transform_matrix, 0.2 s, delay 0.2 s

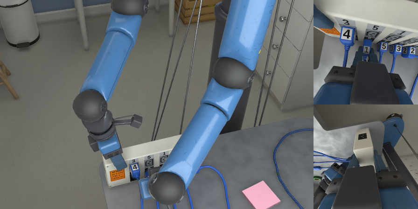R 420 142 100, -23 7 -97, -28 -96 0, 45. L 363 222 28, -18 -58 -80, -95 30 0, 21. Base. Camera 687 729 938, -39 -59 -70, -83 55 0
right matrix: 0.933 -0.278 -0.229 0.420 -0.271 -0.960 0.065 0.142 -0.238 0.001 -0.971 0.100; gripper: 0.045
left matrix: -0.237 -0.954 -0.182 0.363 -0.760 0.299 -0.577 0.222 0.605 0.002 -0.796 0.028; gripper: 0.021
base: 0.000 0.000 0.000

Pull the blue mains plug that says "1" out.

right matrix: 0.932 -0.278 -0.233 0.416 -0.272 -0.960 0.058 0.139 -0.240 0.010 -0.971 0.087; gripper: 0.035
left matrix: -0.221 -0.959 -0.176 0.361 -0.760 0.283 -0.586 0.221 0.612 0.004 -0.791 0.026; gripper: 0.000
base: 0.000 0.000 -0.001
